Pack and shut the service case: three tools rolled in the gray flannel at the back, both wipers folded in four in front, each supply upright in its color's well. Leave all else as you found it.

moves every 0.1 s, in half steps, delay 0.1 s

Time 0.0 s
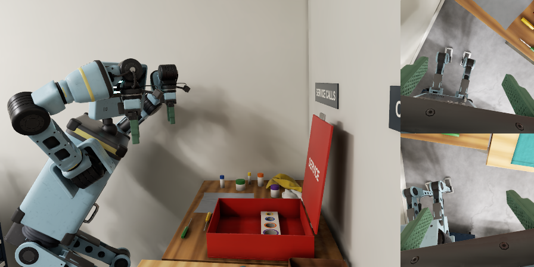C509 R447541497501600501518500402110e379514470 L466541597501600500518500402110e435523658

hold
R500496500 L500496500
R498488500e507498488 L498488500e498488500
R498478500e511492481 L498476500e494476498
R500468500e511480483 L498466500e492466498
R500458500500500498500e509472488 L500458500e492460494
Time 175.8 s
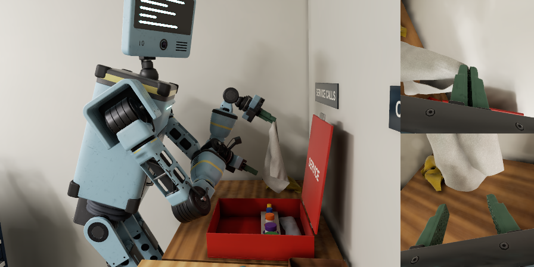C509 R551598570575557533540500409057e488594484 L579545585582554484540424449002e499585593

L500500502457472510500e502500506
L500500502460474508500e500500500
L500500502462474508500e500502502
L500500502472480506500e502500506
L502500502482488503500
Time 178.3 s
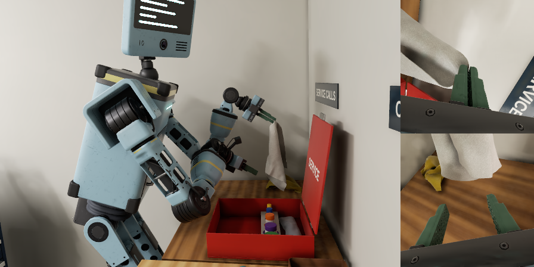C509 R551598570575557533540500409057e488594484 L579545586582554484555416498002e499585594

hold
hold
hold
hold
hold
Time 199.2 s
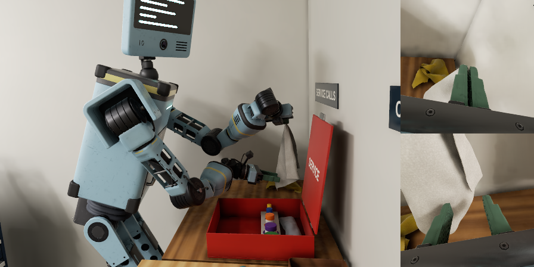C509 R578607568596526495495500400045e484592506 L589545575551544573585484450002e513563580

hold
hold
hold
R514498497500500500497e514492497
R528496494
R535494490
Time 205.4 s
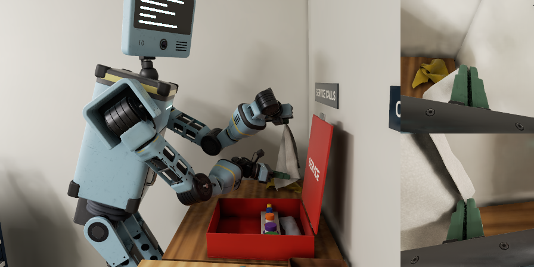C509 R588605564596526495495500400002e490589505 L589545575551544573585484450002e513563580

hold
hold
hold
hold
hold
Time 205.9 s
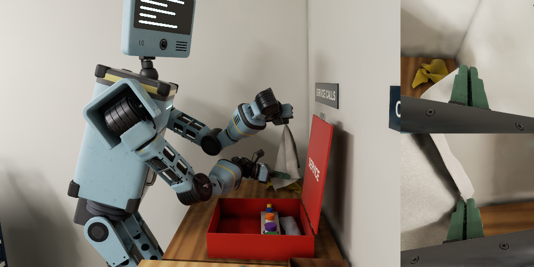C509 R588605564596526495495500400002e490589505 L589545575551544573585484450002e513563580

hold
R496494498496498500500 L500500504498504498500
R492490494492496502500 L497500510494508498500
R485482487486492503500 L495504520486514497500
R479474483480490505500 L493504526480520495500
R477470481476488507500 L490504530478524493500
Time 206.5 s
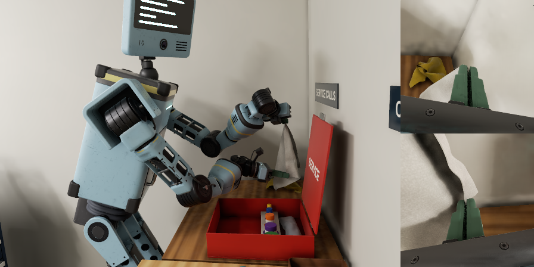C509 R586603563596527497498494400002e490590501 L588546577556547568582480446002e511567582

R477468481474486507500 L488502529478524493500
R477470479474486507500e510500459 L488502529478524495500
R475468479476486507500e514496459 L490502530478524495500
R475468479476486507500 L490502530476524493500
R477468479474486507500 L488502531476524493500
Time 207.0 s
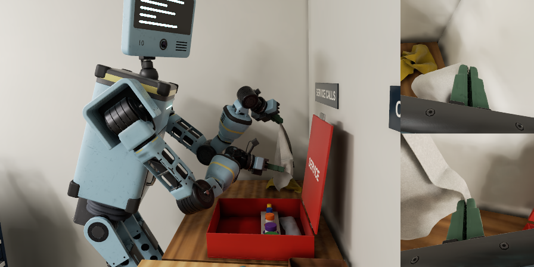C509 R580595557594533502512472405002e491591491 L585546585572555542566463435002e506577590

R477470479474488507500 L488502529476524493500
R475470479473488509500 L488502529478522493500
R475468481473486509500 L486504527476520495500
R475468483474484507500 L483506525474516497500
R475470485474484507500 L481516521474506499500e480518505
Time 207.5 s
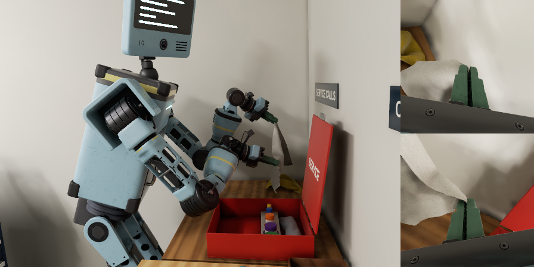C509 R573586552591541506527452417002e495589482 L582547593582556513549445432002e500584595

R475470489474482507500 L479524517472498502500
R472472490473480509500 L477530515470492506500
R472472492471480508500 L477530513470490506500
R472470492472482506500 L477532513470490506500e476516495
R472470492474482507500 L475532513470490506500e477518509
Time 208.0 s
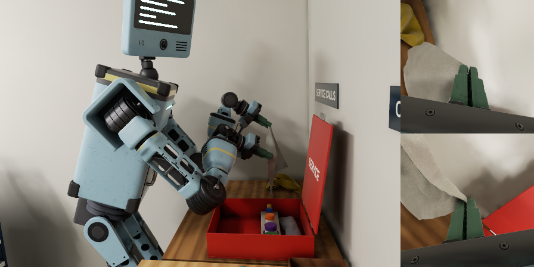C509 R566578549587549510544436437002e500584476 L576553598581559499550429450002e494589593

R472470492473480509500 L475530515470488506500e476518505
R472470490471480508500 L477530513470490506500e476516503
R474472491473482509500 L477528511470490506500e475516511
R476476491476484507500 L479528511472490506500e477518519
R482480495482486505500 L483520509480494505500e481514517
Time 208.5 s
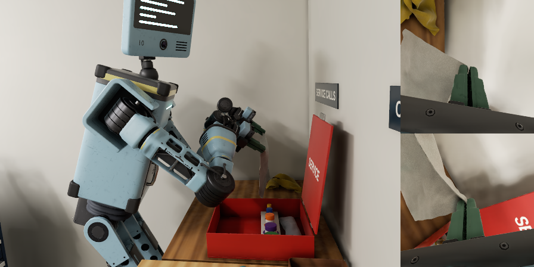C509 R559569547581558512558427463002e507577474 L570561601578561489558422477002e488593594

R488488495488492503500 L490514505488496503500e487510513
R494494498494496502500 L496506502494498502500e494504508
Le498502502
hold
hold
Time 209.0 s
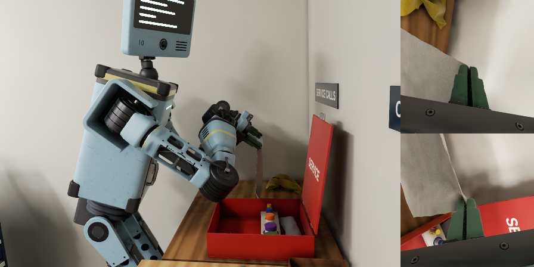C509 R556566546578561512562426475002e509573474 L567565602577562485561421488002e485596597

hold
hold
hold
hold
hold
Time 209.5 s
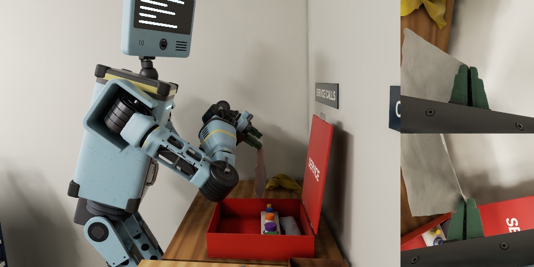C509 R556566546578561512562426475002e509573474 L567565602577562485561421488002e485596597

hold
hold
hold
hold
hold
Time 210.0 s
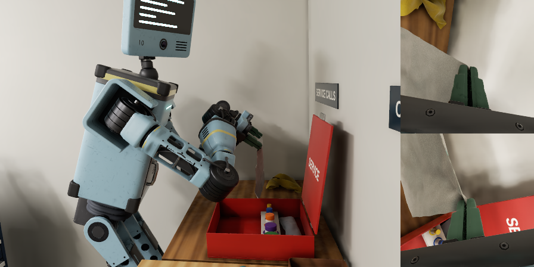C509 R556566546578561512562426475002e509573474 L567565602577562485561421488002e485596597

hold
hold
hold
hold
hold
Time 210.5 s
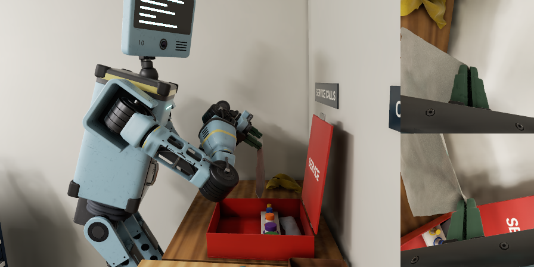C509 R556566546578561512562426475002e509573474 L567565602577562485561421488002e485596597

hold
R504514498498500502500 L506514502
R512530495496502504500 L514530503500500504500
R529552492494504508500 L528552500502500508500
R545566488491504510500 L544566496501500510500
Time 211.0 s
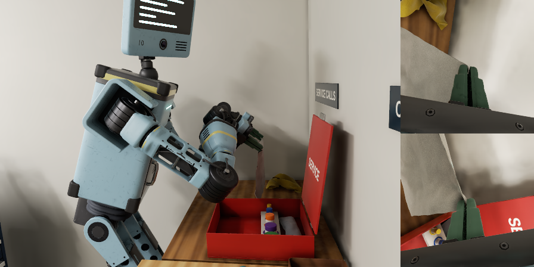C509 R557569545577563511563426476002e509574473 L569568603576563485562422488002e484596597

R559574487489504509500 L558576493501500510500
R567574486489504509500 L567574490501498510500
R571572486489504511500 L569572488503498510500
R573570486489504511500 L571570486503500510500
R573566486489504511500 L571566488503500512500
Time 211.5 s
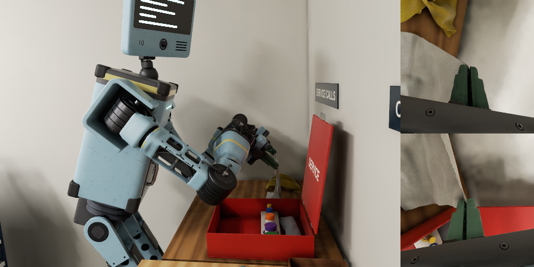C509 R572588542571570502569431480002e508575473 L584587600570570486569429487002e485595597

R567560488489504511500 L565562488503500512500
R551544491491502510500 L549546491502500508500
R532528494494502506500 L530528494502500504500
R516512497 L514510499
hold
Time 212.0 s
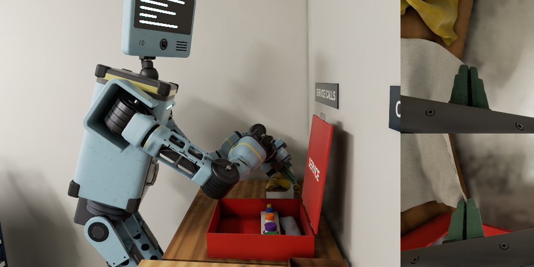C509 R587602539564576493575436483002e510572479 L599601598563576487575435485002e493590598

L502500500
R500500500
L500500500
R500500500500500502500
hold
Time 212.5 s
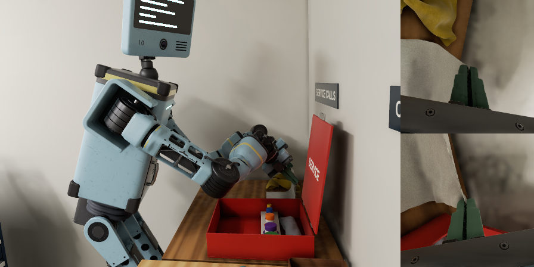C509 R588603539564576493574435483002e511572479 L599601597563576488575435485002e494590598

R500500500
hold
hold
hold
hold
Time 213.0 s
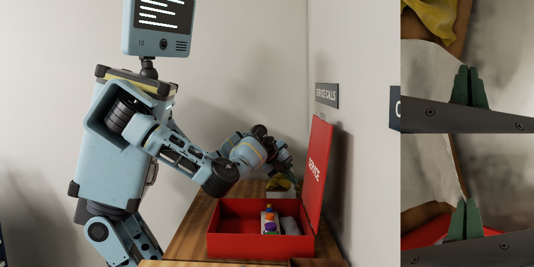C509 R588603539564577493575436483002e511572479 L599601597563576488575435485002e494590598

hold
hold
R496504502500500504500 L496504502500500504500
R488510503500500508500 L488510503501500510500
R478520505499500516500e504498504 L478518507503498516500
R470528506499500522500 L469526508505498520500
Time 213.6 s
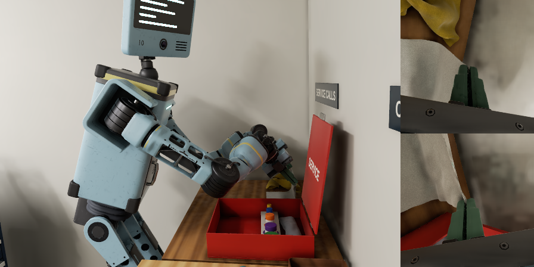C509 R587604539562578493577438483002e511572480 L598602598561578488577438485002e494590598

R464532506499502524500 L462532508505500524500
R458534508501502526500 L457536510505500526500
R455536510501500526500 L455536510505500526500
R458534508503500526500 L457534510505500524500e495504512
R468526506501500520500 L468526506505500518500
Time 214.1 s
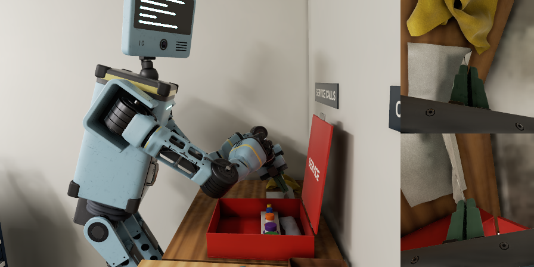C509 R576612541543590492588456482002e510574482 L588611600543590492588457483002e493591599

R480516505501500512500 L480516505503500512500
R490508501 L490508501
hold
R500500500
hold
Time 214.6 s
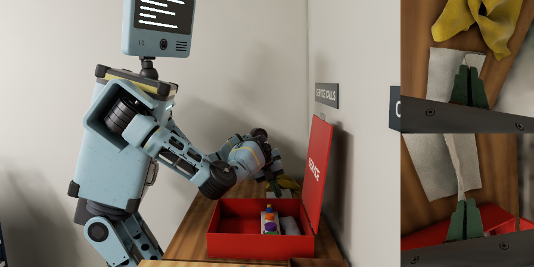C509 R571616542534594494592466482002e509575483 L583615601534594494592466482002e492591600

R500502500 L500500500
R494510502500500502500 L492508502500500502500
R486520503500500504500 L484520503500500504500
R476532505502500506500 L474534507502500506500
R470542506502500508500 L467542508502500508500
R472542506502500508500 L468542506502500508500
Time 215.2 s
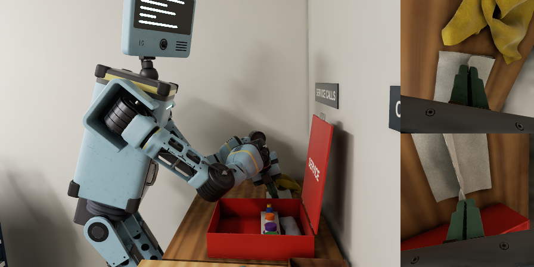C509 R567621543531595494593469481002e507577484 L579620602530595494593469482002e490593600

R478532505502500506500 L474534505502500506500
R482528503502500506500 L480528505502500504500
R486524503 L484524503502500504500
R490518503 L490516503
R494512502500500502500 L494512502500500502500
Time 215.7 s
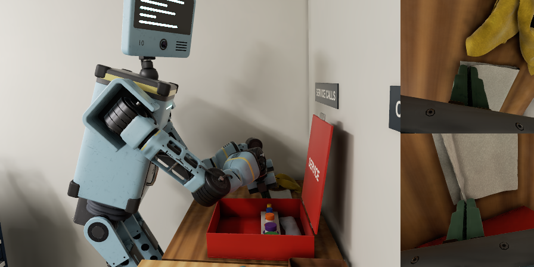C509 R562630544526596495595473481002e504581484 L573628603526596495595474481002e484596600

hold
L498502500
R500500500
hold
R500500500500500500510 L500500500500500500504
R498500500500500500505
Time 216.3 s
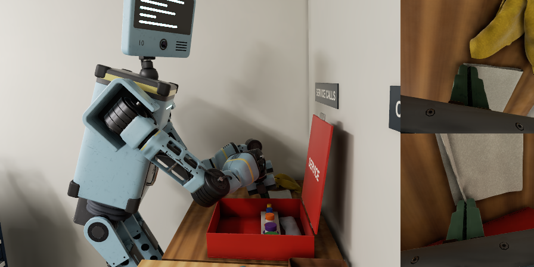C509 R562631544525597495595474481002e503581484 L572629603525597495595474481002e484597601

R498500500500500500508 L498500500500500500510
R498500500
R496498500500500500507 L496498502500500500517
R492498502 L492498502
R488498503 L488498501
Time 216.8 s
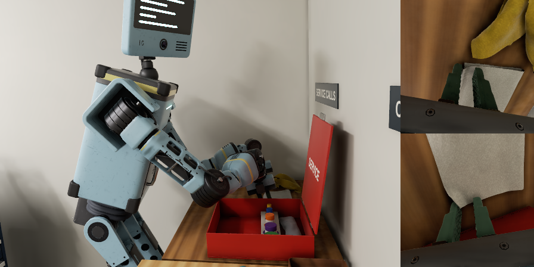C509 R561630544525597495595474481019e503582484 L571629603525597495595474481019e483597601

R480498505 L484498503
R474496505 L480496505
R472492504 L478492505502504500500
R474484507500500498500 L480484503502510498506
R478472505 L484476499504520496500
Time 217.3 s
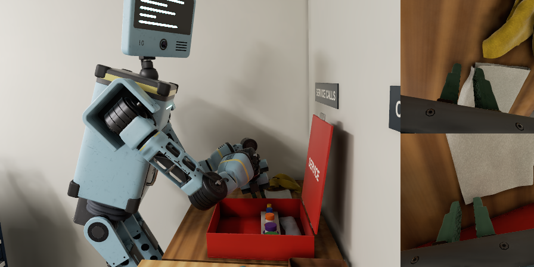C509 R555629545526596495595474481019e501583483 L566627604526597495594474479020e479599601

R484462503500500496500 L488468497506528496500
R490458503 L494466498508532494500
R494462504500500496500 L498470498508534494503
R498470504 L504478496508536496500
R500476502502500498500 L510486497510536499500
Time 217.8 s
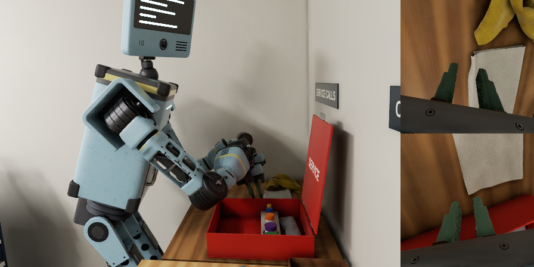C509 R551619546529596495594470481019e501583482 L564619604529596494584472453028e478600605

R502480500 L514492497510534501500
R504482500502498498500 L514494495510534501500
R504482502502498498500 L514494495510536499500
R504482502504500498500 L514494497510536499500
R504482500 L514494497510534499500
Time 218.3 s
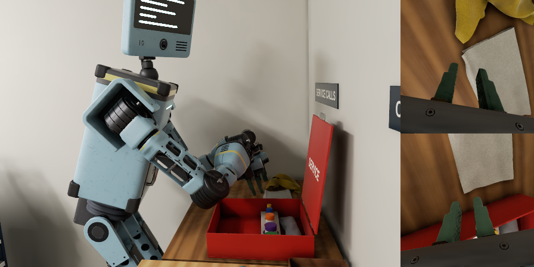C509 R552614547531595498593469481019e503582482 L568617602528596494563478426028e482598611

R504482500502500498500 L514494497508534498500
R504482500504498498500 L514494497508536498500
R504482502 L514494497510536499500
R504482500502500498500 L514494495510534499500
R504482502502500498500 L512496495510534501503
